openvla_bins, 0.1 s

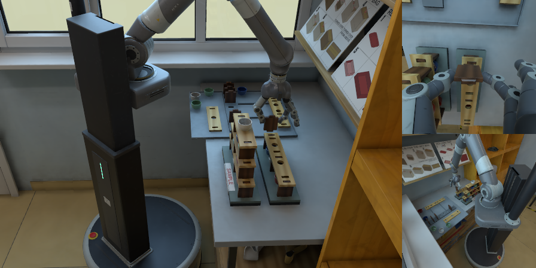R 285 -62 1546, -1 81 58, 100 -2 5, 48, tips 0 -38 175, 30 95 176, 0 34 178, -30 94 176. Base. Camera 1015, 1 -82 -58

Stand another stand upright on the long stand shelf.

130 134 124 128 128 128 55 128 128 128 128 128 128 128 128 128 128 128 128 128 128 128
